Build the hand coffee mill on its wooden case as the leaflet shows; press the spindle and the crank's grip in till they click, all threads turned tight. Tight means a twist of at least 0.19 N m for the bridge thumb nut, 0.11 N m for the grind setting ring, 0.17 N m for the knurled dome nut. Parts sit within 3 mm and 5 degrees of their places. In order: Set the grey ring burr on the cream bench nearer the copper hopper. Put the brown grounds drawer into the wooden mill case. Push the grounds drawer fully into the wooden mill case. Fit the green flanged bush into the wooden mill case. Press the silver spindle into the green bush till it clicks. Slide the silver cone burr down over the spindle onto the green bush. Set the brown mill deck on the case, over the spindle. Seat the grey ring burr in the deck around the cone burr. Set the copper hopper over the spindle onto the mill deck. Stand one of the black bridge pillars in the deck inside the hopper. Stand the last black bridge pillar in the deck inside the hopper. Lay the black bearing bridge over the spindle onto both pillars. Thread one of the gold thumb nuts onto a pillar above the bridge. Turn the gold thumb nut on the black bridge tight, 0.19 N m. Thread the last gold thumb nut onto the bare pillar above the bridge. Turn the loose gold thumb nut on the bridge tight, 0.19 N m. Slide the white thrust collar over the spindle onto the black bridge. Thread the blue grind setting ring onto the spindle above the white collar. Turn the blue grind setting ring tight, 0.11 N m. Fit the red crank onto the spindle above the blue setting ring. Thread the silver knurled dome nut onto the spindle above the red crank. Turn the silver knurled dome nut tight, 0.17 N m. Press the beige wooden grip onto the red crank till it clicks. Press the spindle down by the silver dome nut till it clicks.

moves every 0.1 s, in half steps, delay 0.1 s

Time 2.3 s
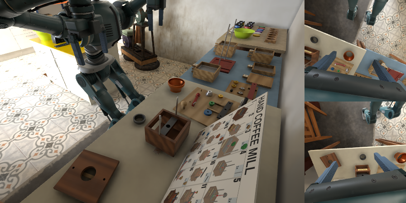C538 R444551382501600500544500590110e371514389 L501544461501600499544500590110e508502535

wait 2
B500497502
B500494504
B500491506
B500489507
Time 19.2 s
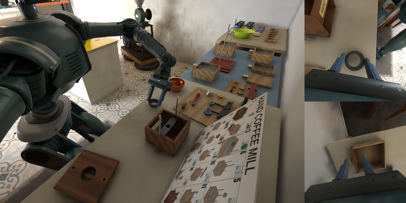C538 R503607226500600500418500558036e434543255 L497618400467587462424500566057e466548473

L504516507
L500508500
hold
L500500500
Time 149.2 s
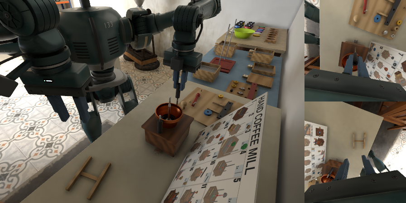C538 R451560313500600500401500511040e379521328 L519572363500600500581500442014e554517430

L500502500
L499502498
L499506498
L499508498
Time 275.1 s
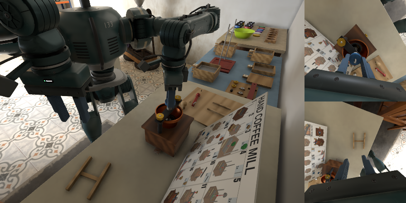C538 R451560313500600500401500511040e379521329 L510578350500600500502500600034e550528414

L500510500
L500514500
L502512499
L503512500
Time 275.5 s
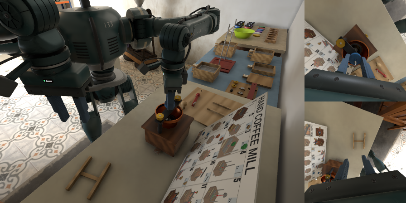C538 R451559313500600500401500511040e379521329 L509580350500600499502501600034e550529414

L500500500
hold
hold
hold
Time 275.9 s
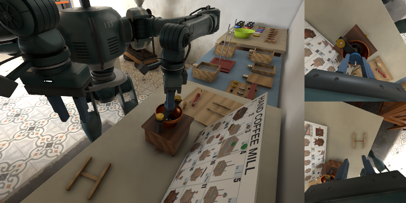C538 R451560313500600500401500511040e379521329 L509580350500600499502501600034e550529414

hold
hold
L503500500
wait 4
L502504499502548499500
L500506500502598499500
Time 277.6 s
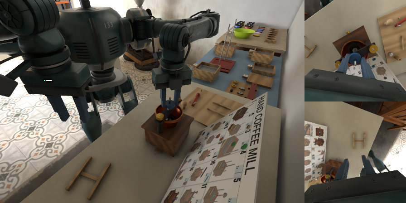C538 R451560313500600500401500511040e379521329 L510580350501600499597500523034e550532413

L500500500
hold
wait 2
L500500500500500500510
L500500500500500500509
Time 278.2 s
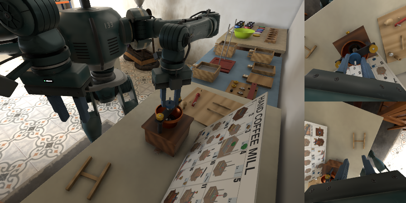C538 R451560313500600500401500511040e379521329 L510580350501600499597500523036e550532413

hold
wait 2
L502500499
hold
hold
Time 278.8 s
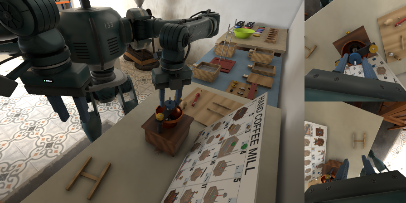C538 R451560313500600500401500511040e379521329 L510580350501600499597500523043e550532413

hold
L499500498500500500494
hold
hold
hold
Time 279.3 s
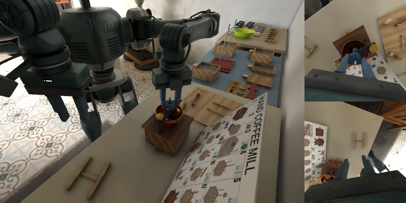C538 R451560313500600500401500511040e379521329 L510580350501600499597500523037e550532413

L500500500500500500496
hold
L500500500500500500490
L500500500500500500490
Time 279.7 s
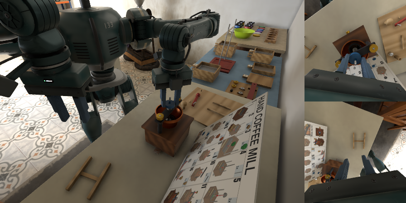C538 R451560313500600500401500511040e379521329 L510580350501600499597500523034e550532413

L500500500500500500490
hold
L500502500500516500500
L500504500501558502500
L500508500501596502500
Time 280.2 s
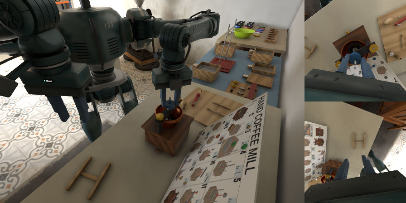C538 R451560313500600500401500511040e379521329 L510580350501600499599499514034e550533413

L500508500500612500500e499510496
L500508500500616500500e501502502
L500508500501616502500
L500508500501616502500
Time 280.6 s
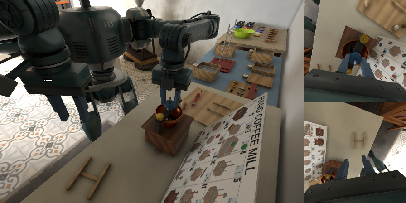C538 R451560313500600500401500511040e379521329 L510580350501600499580499440034e550533413

L500508500501616502500
L500508500501614502500
L500508500501614502500e500502500
L500508500503616500500
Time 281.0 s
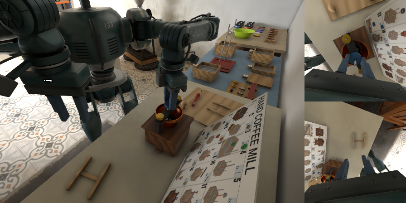C538 R451560313500600500401500511040e379521329 L510580350500600499501499400034e550535413

L500508500503616500500
L502508499501616502500
L502508499501616502500
L502508499500616500500e501502502
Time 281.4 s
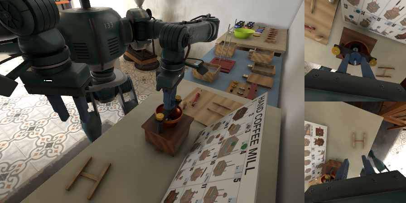C538 R451559313500600500401500510040e379521329 L510580350500600500435500424034e550537412

L502508499500616500500
L502508499501616502500
L499508498501616502500
L499508498500598500500
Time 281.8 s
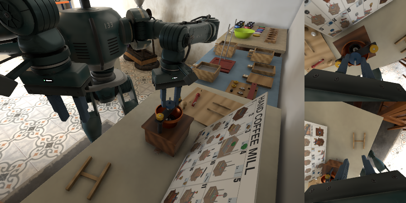C538 R451559313500600500401500510040e379521329 L510580350500600500400500496034e550537412

L499508498500556500500
hold
hold
L500500500
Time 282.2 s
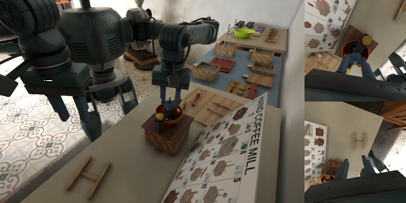C538 R451560313500600500401500510040e379521329 L510580350501600500405501530034e550538412

hold
hold
hold
L499500498500500500510
L499500498500500500509
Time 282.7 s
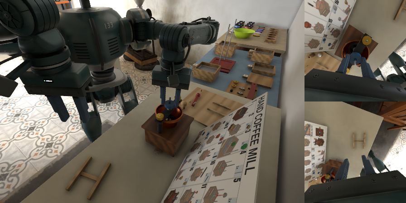C538 R451560313500600500401500511040e379521329 L510580350501600500405501530036e550538412

hold
hold
hold
L500500500500472500500
L500500500500426500500
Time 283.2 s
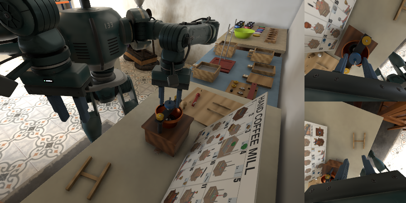C538 R451560313500600500401500511040e379521329 L509580350501600499403501524043e550538412

L500500500500392500500
L500500500500382500500e500494500
L500500500500382500500
L501500502499382498500
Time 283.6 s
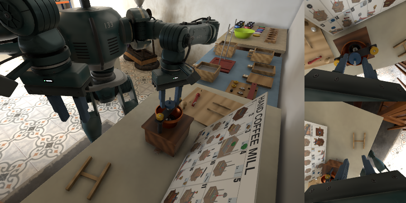C538 R451559313500600500401500510040e379520329 L509580350500600500415500447043e550537412

L501502502500380497500e498492501
L500500500502380499500
L499498498500380500500
L500498500499382498500
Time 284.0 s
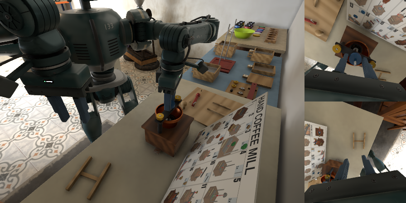C538 R451560313500600500401500511040e379521329 L510580350500600500484500401043e550536412

L500500500499382498500e500494500
L500502500500380500500
L500500500500380500500e500492500
L500502500500382500500
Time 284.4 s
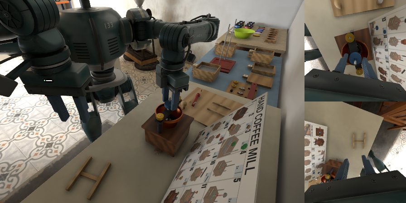C538 R451560313500600500401500510040e379521329 L510580350500600500563500423043e550536412

L500500500499382498500e500488503
L500500500499380498500
L500498500500380500500
L500500500500382500500
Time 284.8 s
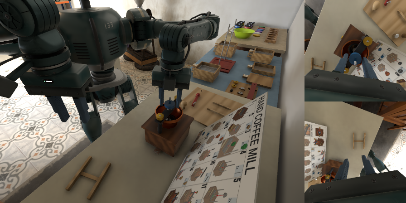C538 R451560313500600500401500511040e379521329 L509580350501600499600499496043e550534413

L500500500500382500500e500488503
L500500500500380500500
L500498500500380500500
L500500500500382500500
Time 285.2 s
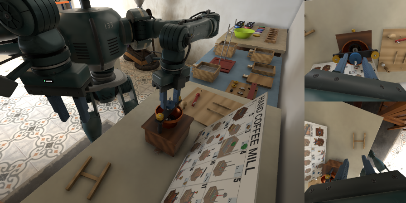C538 R451560313500600500401500511040e379521329 L509580350500600500569500573043e550532413

L500500500500382497500
L500500500500382497500e500486503
L500500500500410500500
L500500500498456501500
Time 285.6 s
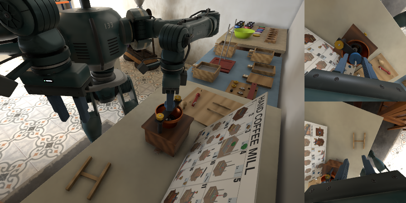C538 R451560313500600500401500510040e379521329 L509580350501600500498500600043e550530413

L502502499500488500500
hold
L500500500500500500494
hold
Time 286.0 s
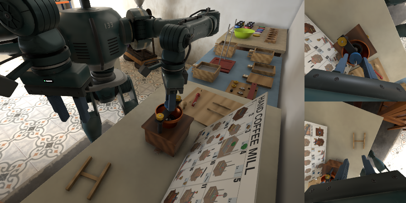C538 R451560313500600500401500510040e379521329 L510580350501600500493500600043e550531413

hold
hold
L500500500500500500496
hold
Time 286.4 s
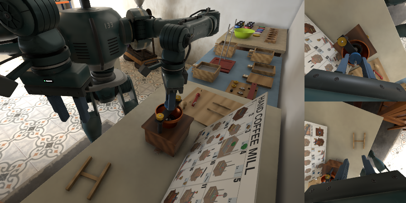C538 R451560313500600500401500511040e379521329 L510580350500600500493500600035e550531413

L500500500500500500490
L500500500500500500490
L500500500500502500490
L500502500500530500500
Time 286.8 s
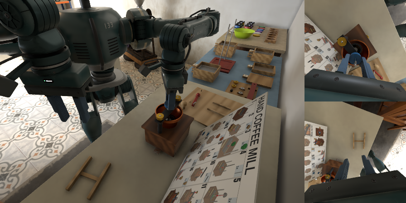C538 R451560313500600500401500511040e379521329 L510580350500600500495500600034e550531413

L500506500500576500500
L500508500500606500500
L500508500501618502500e499510496
L500508500501620502500e501504502
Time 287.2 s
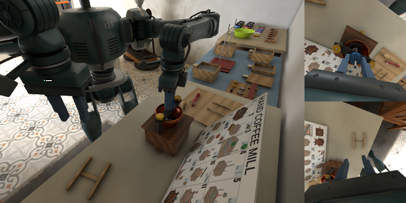C538 R451560313500600500401500510040e379521329 L510580350501600499555500584034e550532413

L500508500501620502500
L498508501501620502500
L498508501501620502500
L498508501501620502500e500510497
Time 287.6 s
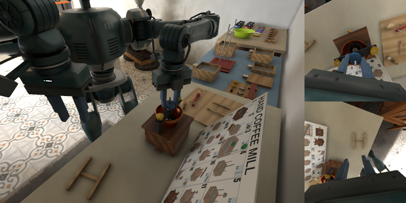C538 R451560313500600500401500511040e379521329 L510580350501600499599499514034e550534413

L498508501501618502500e501502502
L498508501501618502500
L498508501503620500500
L500508500503620500500
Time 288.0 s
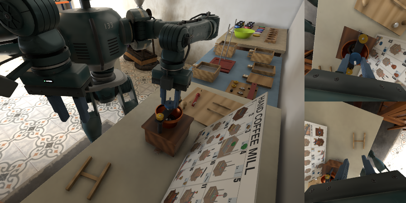C538 R451560313500600500401500511040e379521329 L510580350501600499576499435034e550535413

L500508500503620500500
L500508500502620503500e501504502
L500508500501620502500
L500508500503620500500
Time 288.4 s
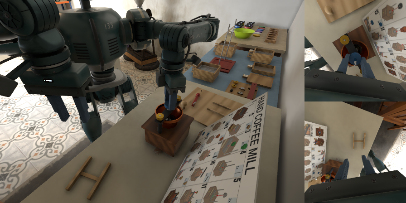C538 R451560313500600500401500511040e379521329 L510580350500600499491499400034e551536413

L500508500503620500500
L500508500501620502500e500504500
L500508500501620502500
L500508500500620500500
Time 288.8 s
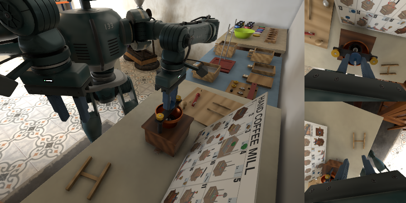C538 R451560313500600500401500511040e379522329 L510580350500600499426500433034e550537412

L500508500500620500500
L500508500501620502500e499506496
L500508500503618500500e500500500
L500508500500590500500
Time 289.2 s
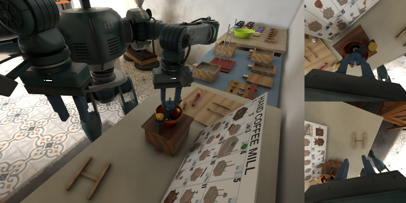C538 R451559313500600500401500511040e379521329 L510580350501600499401501511034e550538412

L500508500500544500500
hold
hold
L500500500500500500500
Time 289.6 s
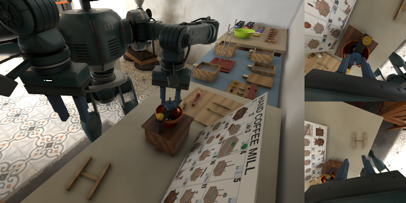C538 R451559313500600500401500511040e379522329 L510580350501600499405501530034e550538412

hold
hold
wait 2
L500500500500500500510
L500500500500500500509
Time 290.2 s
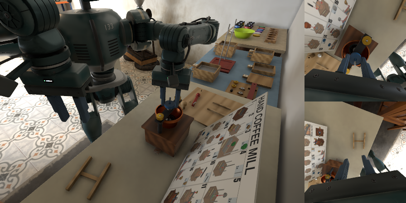C538 R451560313500600500401500510040e379522329 L510580350501600499405501531036e551538412

hold
hold
L500500500500478500500
L500500500500434500500
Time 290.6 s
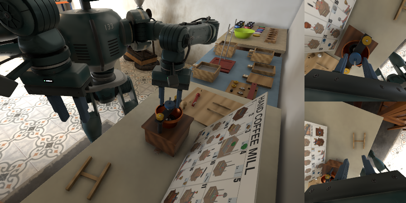C538 R451560313500600500401500510040e379522329 L510580350501600499404501530043e551538412

L500500500500398500500
L500500500500382500500e499494498
L500500500500380500500
L500500500500380500500e500488503
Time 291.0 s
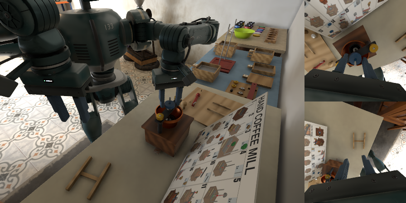C538 R451559313500600500401500510040e379521329 L510580350500600499413500450043e551537412

L500502500502380499500
L500500500500380497500
L500498500499382498500
L500500500499382498500e500494500
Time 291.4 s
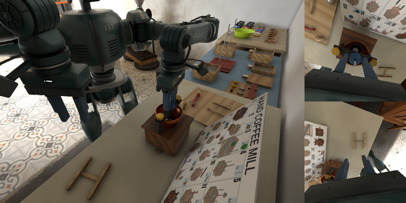C538 R451560313500600500401500511040e380522329 L510580350501600500470500405043e550536412

L500500500500380500500
L500502500500380500500e500488503
L500502500500380500500
L500498500499382498500
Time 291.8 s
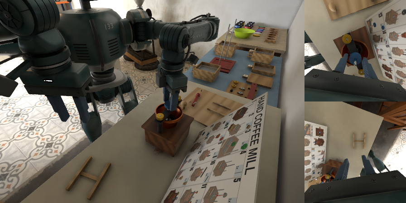C538 R451560313500600500401500511040e379522329 L510581350501600500552500415043e550534413

L500498500500382500500
L500500500500380500500e501488504
L500500500500380500500
L500500500499382498500
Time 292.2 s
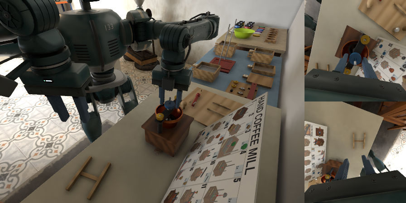C538 R451560313500600500401500510040e379522329 L510580350500600500598500483043e550532413

L500502500499382498500
L500500500500380500500
L500500500500380500500e498488501
L500500500500380500500
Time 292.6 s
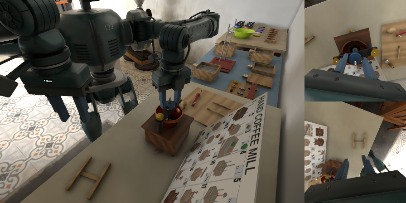C538 R451560313500600500401500510040e379522329 L510580350500600500578500562043e550531413

L500500500500382500500
L500500500500380500500e498490501
L500500500500402500500
L500498500499446498500
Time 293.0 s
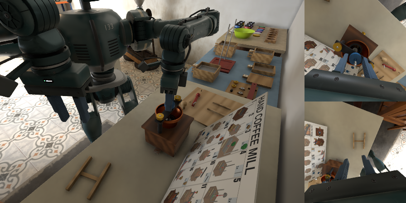C538 R451560313500600500401500510040e379522329 L510580350500600500505500600043e550529414

hold
hold
hold
L500502500501500502493
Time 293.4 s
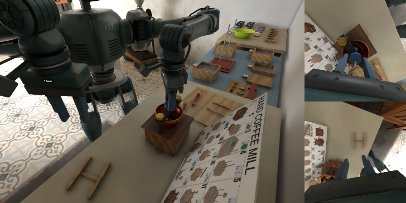C538 R451560313500600500401500511040e379522329 L510580350501600499491501600043e550529414

hold
L500500500500500500500
hold
L500500500500500500497
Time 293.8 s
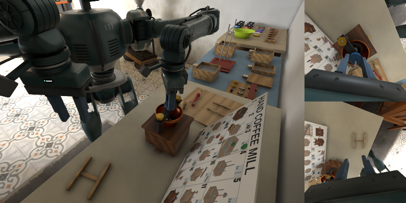C538 R451560313500600500401500511040e379522329 L510580350500600500491500600036e550529414

L500500500
L500500500500500500490
L500500500500500500490
L500500500500500500490
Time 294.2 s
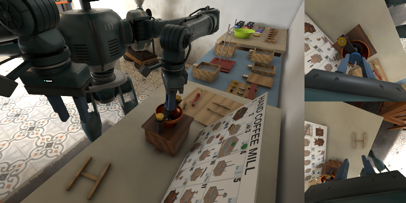C538 R451560313500600500401500510040e379522329 L510580350500600500491500600035e550529414

hold
L500502500500522500500
L500506500500566500500
L500508500500602500500e502508499
L500508500500618500500e502508499
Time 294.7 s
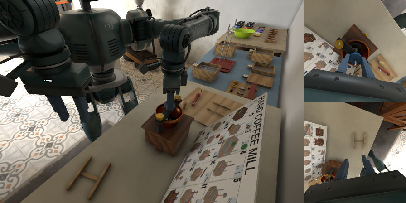C538 R451559313500600500401500510040e379522329 L510580350501600499530500595035e550530413

L500508500501620502500e502510499
L500508500501620502500e502512499
L500508500501622502500e502514499
L500508500501620502500e502514499
